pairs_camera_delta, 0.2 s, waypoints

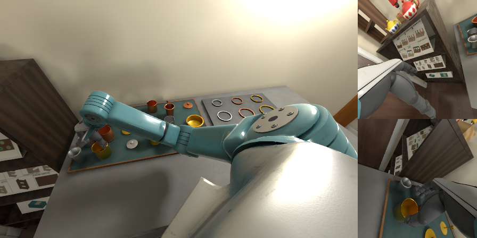R -313 88 526, 0 70 71, -92 -28 28, 65, tips 15 10 125, 21 88 126, 4 91 125. L -500 232 212, 0 71 71, 79 44 -44, 96, tips 15 12 123, 21 -106 124, 4 -106 125. Base. Head -52 45. Camera 1329, 0 -71 -71

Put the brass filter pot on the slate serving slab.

R: position x=+0 y=+1 z=+1 rotation rx=+0.0 ry=-0.1 rz=+0.1 grip=+10 thumb thumb_x=+0 thumb_y=-7 thumb_z=+0 index index_x=+0 index_y=+4 index_z=+0 middle middle_x=+0 middle_y=+0 middle_z=+0 | L: position x=+0 y=+0 z=+0 | head pan=+0.1 tilt=+0.0
